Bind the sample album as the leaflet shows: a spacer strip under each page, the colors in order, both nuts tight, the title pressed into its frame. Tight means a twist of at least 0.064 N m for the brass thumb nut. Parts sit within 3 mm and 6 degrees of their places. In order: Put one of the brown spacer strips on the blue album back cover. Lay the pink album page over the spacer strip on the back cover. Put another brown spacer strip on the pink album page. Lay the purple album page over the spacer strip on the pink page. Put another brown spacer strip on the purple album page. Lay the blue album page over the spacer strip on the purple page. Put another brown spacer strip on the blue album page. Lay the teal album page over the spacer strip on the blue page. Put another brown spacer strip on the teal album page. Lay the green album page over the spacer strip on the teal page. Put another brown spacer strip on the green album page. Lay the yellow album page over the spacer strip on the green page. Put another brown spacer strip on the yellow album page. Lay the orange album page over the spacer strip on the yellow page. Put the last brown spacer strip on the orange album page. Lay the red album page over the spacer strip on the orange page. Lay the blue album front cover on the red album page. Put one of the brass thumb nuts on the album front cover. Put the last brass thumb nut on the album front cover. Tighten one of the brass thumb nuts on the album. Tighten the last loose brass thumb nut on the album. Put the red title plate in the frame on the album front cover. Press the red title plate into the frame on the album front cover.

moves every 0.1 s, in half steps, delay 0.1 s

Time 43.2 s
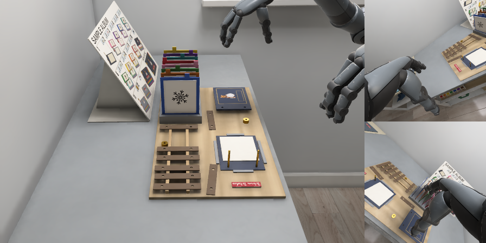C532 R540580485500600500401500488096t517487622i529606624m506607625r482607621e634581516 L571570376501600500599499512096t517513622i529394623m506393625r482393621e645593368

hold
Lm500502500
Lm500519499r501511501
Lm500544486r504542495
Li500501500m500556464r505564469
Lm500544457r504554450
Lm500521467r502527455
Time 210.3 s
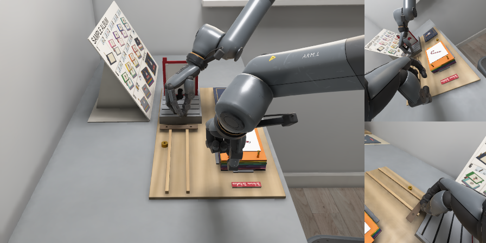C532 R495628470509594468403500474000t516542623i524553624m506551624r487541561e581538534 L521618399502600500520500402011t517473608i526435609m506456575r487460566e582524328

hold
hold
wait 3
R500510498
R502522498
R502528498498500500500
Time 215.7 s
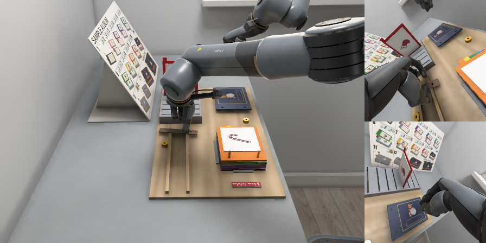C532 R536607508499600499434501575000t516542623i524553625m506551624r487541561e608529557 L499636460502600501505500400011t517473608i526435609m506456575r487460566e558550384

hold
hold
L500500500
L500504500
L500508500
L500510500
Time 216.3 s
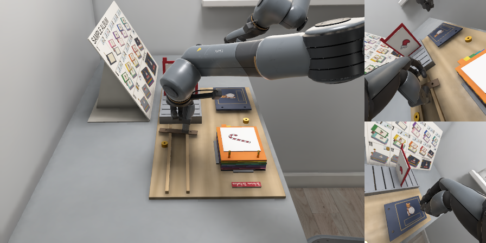C532 R537608509500600500435500576000t516542623i524553625m506551624r487541561e607529557 L499636460502600500505500400011t517473608i526435609m506456575r487460566e558551385

L498510500
L498510500
L500510500
L500510498
L500508498
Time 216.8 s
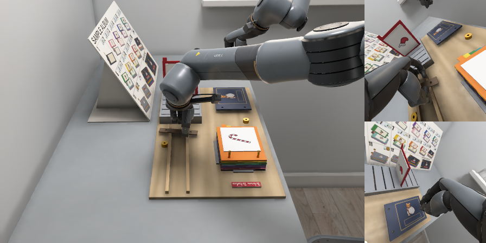C532 R537608509500600500435500576000t516542623i524553625m506551624r487541561e607529557 L498639459502600500504500400011t517473608i526435609m506456575r487460566e559553386

hold
L500502500
L500502500
L502504500
hold
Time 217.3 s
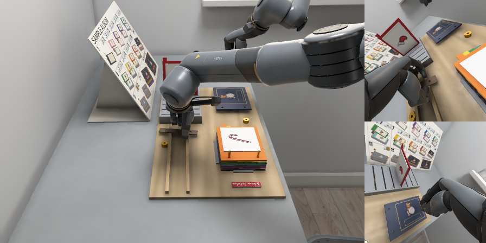C532 R537608509500600500435500576000t516542623i524553625m506551624r487541561e607529557 L498640459502600501505500400011t517473608i526435609m506456575r487460566e559554387

L500502500
L500504500
L500500500
Li500499500
hold
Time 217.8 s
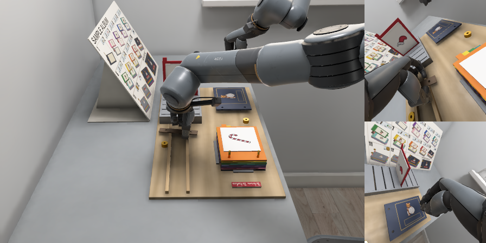C532 R537608509500600500435500576000t516542623i524553625m506551624r487541561e607529557 L499640459502600501505500400011t517473608i526435609m506456575r487460566e559554387

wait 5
Lt500497500i500504500
Lt500495500i499505500
hold
L500502500i499505500
Li499505500
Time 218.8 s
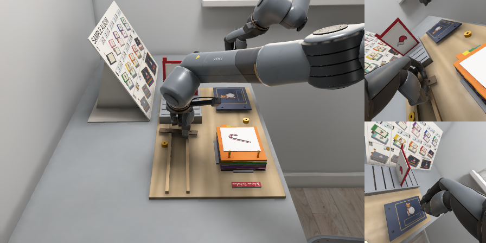C532 R537608509500600500435500576000t516542623i524553625m506551624r487541561e607529557 L498640459502600500505500400006t517469608i525438609m506456575r487460566e559554387

Lt500502499i500502499
Lt501499498i500503497m500500498r500500498
Lt501498498m500500497r500500497
Lt501496499i500504499
Lm500500497r500500497
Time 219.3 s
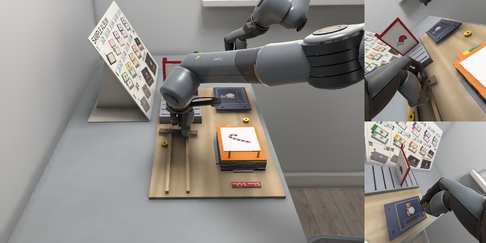C532 R536608509500600500435500576000t516542623i524553625m506551624r487541561e607529557 L498641459502600500505500400006t517470607i525440608m506456572r487460564e559554387

Lm500500497r500500497
Lt501495499m500500497
Li500504498m500500497r500500497
Lt501494498i500505497m500500497
L500498500t501490496i499509495m500500497r500499498
